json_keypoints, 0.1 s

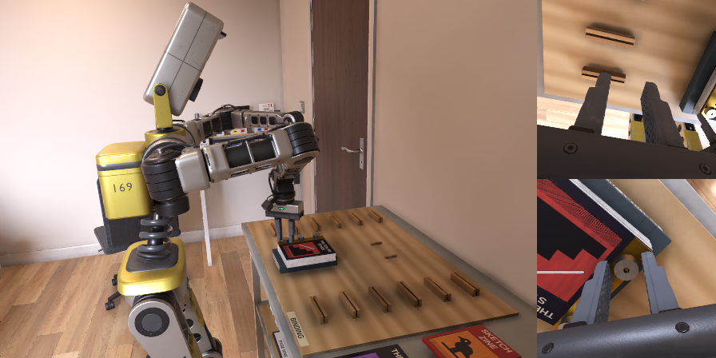R 362 68 86, 0 0 -100, -81 59 0, 29. L 450 260 216, 0 0 -100, 0 -100 0, 30. Base. Camera 112 -1045 604, 17 95 -27, 98 -20 -5
{"right": {"points": [362.3, 67.4, 205.8, 381.8, 52.9, 85.7, 341.9, 82.1, 85.9]}, "left": {"points": [449.3, 260.6, 336.1, 449.6, 235.0, 216.2, 449.7, 285.4, 216.1]}, "base": [0.0, 0.0, 0.000]}

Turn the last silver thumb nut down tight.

{"right": {"points": [362.5, 67.6, 205.9, 384.2, 56.7, 85.8, 339.8, 78.5, 86.0]}, "left": {"points": [449.1, 260.5, 336.3, 449.4, 234.8, 216.4, 449.5, 285.3, 216.3]}}
